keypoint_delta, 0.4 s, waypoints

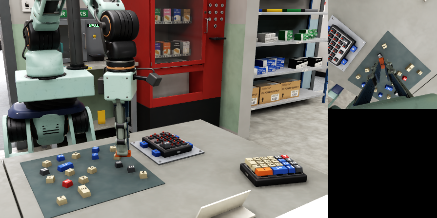R -97 313 752, 0 100 -1, -5 -1 -100, 15. Camera 385, 0 28 96, 100 0 0

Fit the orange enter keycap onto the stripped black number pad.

R521497557478500491520501513
